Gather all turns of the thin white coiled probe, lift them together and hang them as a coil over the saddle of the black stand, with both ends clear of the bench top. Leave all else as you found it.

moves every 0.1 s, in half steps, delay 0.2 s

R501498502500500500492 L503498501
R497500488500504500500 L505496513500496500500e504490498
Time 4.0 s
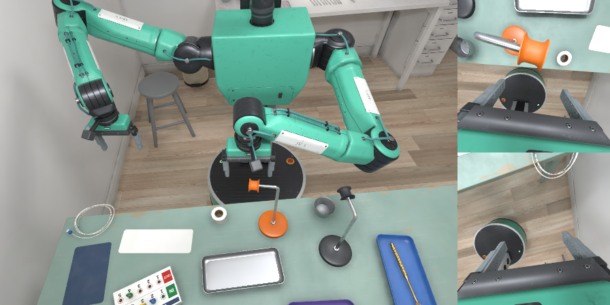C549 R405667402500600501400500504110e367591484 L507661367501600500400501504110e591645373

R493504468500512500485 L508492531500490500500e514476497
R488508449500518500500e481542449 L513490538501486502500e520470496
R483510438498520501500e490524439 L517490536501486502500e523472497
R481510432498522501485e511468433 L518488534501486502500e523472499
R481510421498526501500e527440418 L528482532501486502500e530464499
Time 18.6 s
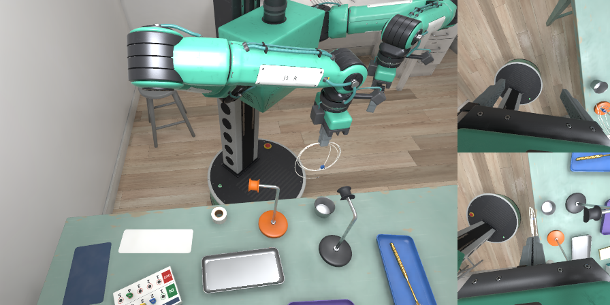C549 R556639375500600500511500401001e465565362 L608645426500600500460500408110e673607491

hold
hold
hold
hold
R500498500
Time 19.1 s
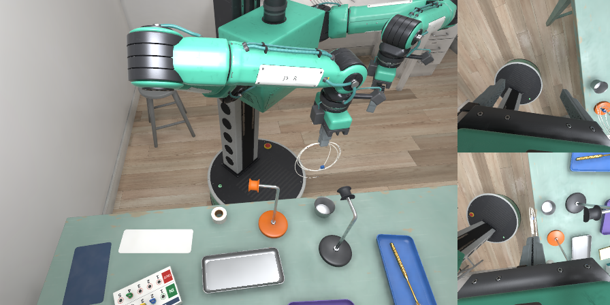C549 R556639375500600500510500401001e465565362 L608645426500600500460500408110e673607491

R506498489
R514498475
R521500461500502500500
R525500451
R527500444500502500500
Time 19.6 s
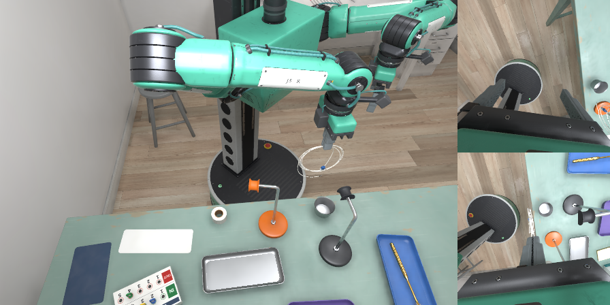C549 R558639370500600500510500401001e467565361 L608645426500600500460500408110e673607491

R528500441
R525500445498502501500
R518500449
R513500452
R512502454
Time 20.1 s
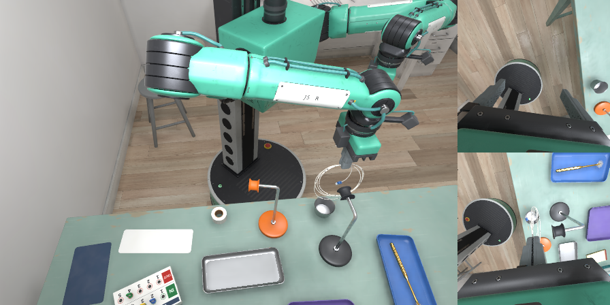C549 R566640355500600500508500400001e474566358 L608645426500600500460500408110e673607491

R511502457
R510506461
R509514475
R509522490
R510522498
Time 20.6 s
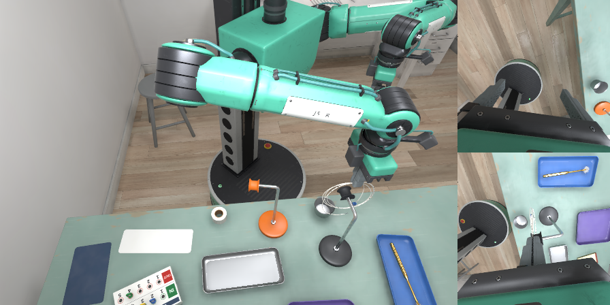C549 R569642343500600500508500400001e478569355 L608645426500600500460500408110e673607491

R508518503
R503512503
hold
R499498503
hold
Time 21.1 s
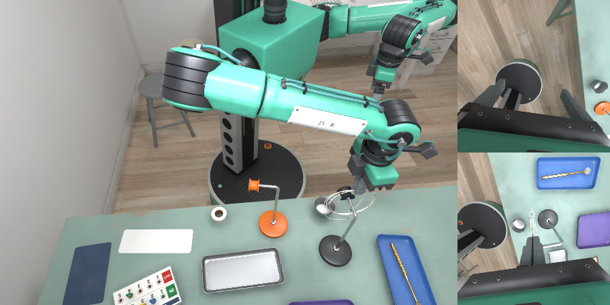C549 R571647342500600500508500400001e481570354 L608645426500600500460500408110e673607491

hold
hold
hold
hold
hold
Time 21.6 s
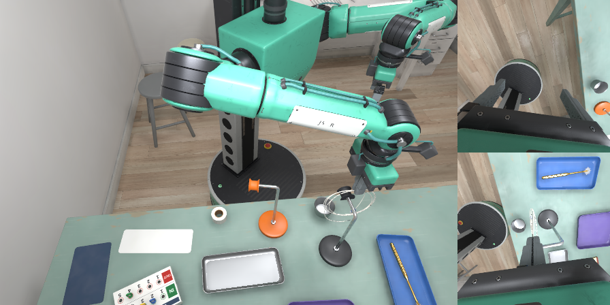C549 R571647342500600500508500400001e481570354 L608645426500600500460500408110e673607491

hold
R501498502500500500513
hold
hold
hold
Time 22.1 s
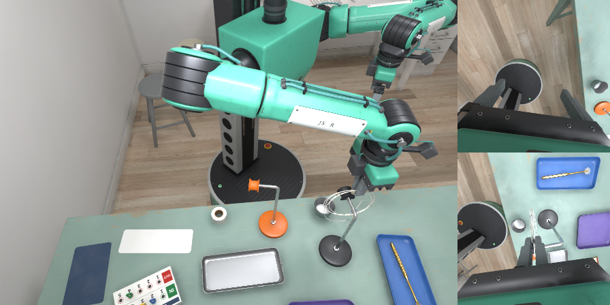C549 R571647342500600500508500400014e481570354 L608645426500600500460500408110e673607491

R499498503500500500514
hold
hold
hold
R500488504500500500508e500508494
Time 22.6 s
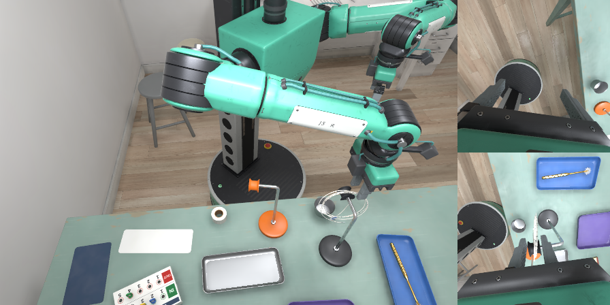C549 R571647342500600500508500400028e481570354 L608645426500600500460500408110e673607491

R498474505e495516489
R498458512500500500515e493510494
R498442522
R498436533500500500513
R498442544
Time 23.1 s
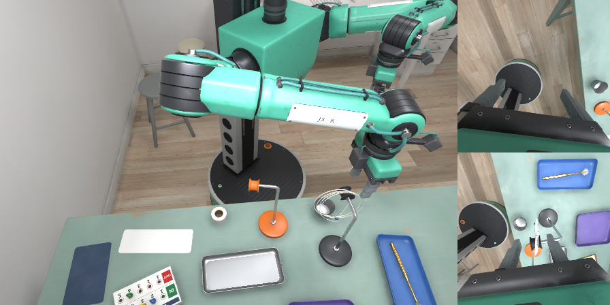C549 R571640343500600500508500400051e479572353 L608646426500600500460500408110e673607491

R498456544500500500506
R497470536
R498482522
hold
R500498504
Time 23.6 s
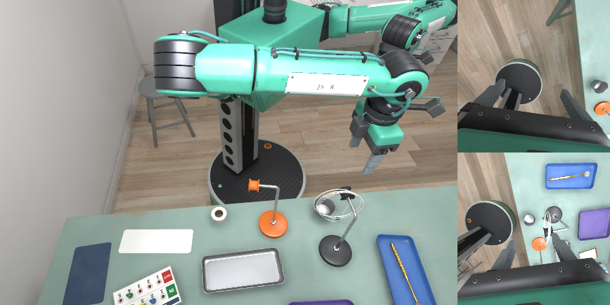C549 R570628353500600500508500400070e477566357 L608645426500600500460500408110e673607491

hold
hold
hold
hold
hold
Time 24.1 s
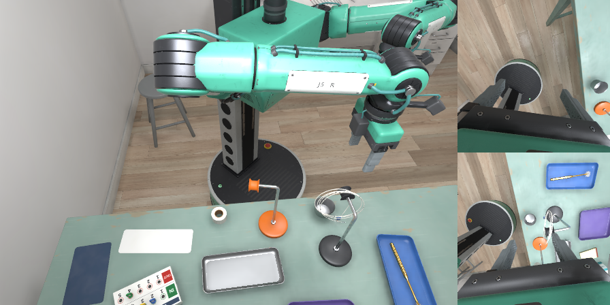C549 R570628353500600500508500400070e477566358 L608645426500600500460500408110e673607491

hold
hold
hold
hold
hold
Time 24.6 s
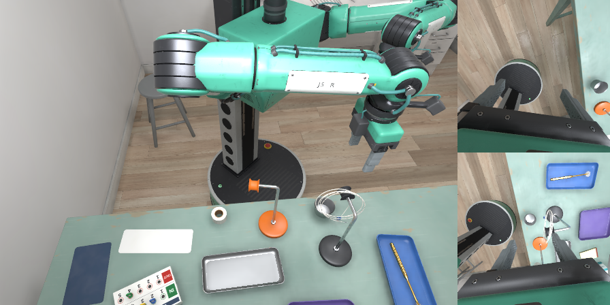C549 R570628353500600500508500400070e477566358 L608645426500600500460500408110e673607491

hold
hold
hold
hold
hold
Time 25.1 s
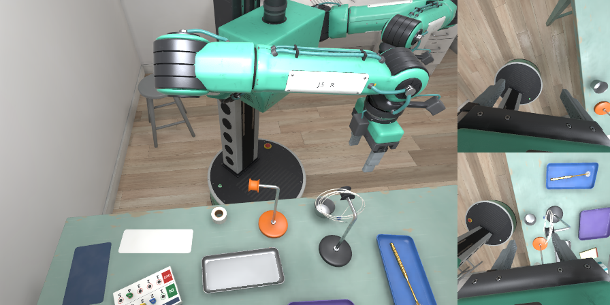C549 R570628353500600500508500400070e477566358 L608645426500600500460500408110e673607491

hold
hold
hold
hold
hold
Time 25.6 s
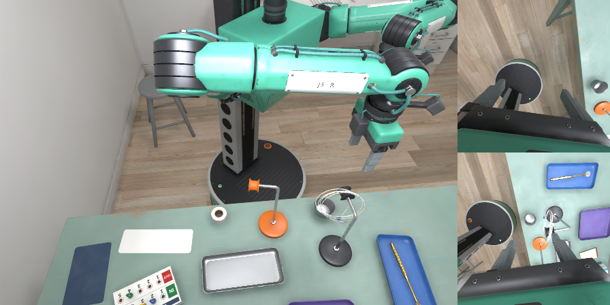C549 R570628353500600500508500400070e477566358 L608645426500600500460500408110e673607491

done
